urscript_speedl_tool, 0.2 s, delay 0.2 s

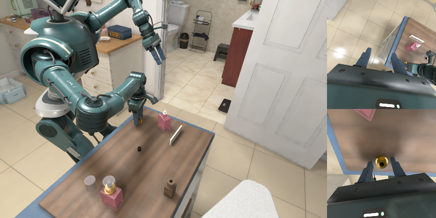R -87 606 726, 0 100 0, -24 0 -97, 50. L 8 396 933, 48 85 -19, -31 -4 -95, 57. Base. Camera 637, 3 60 80, 100 -5 0

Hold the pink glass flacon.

speedl(in_tool([0.000, 0.000, 0.000, 0.00, 0.00, 0.00]), a=5) # right
rq_move(244) # right
speedl(in_tool([0.000, 0.000, 0.000, 0.00, 0.00, 0.00]), a=5) # left
rq_move(123) # left
set_base([0.000, 0.000, 0.00])
